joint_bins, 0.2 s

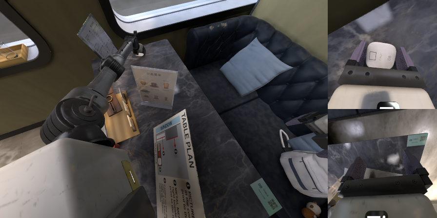R joints 89 27 -72 90 76 -102 63, 599 -122 1080, 23 -2 -97, -7 -100 0, 94. L joints 32 56 0 29 47 -47 -3, 442 867 772, 40 40 -82, 71 -70 0, 73. Torso joints 287. Base. Camera 191 51 1414, 21 35 -91, 86 -51 0

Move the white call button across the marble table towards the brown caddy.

128 128 128 128 128 128 128 255 128 128 128 128 128 128 128 174 128 128 128 128
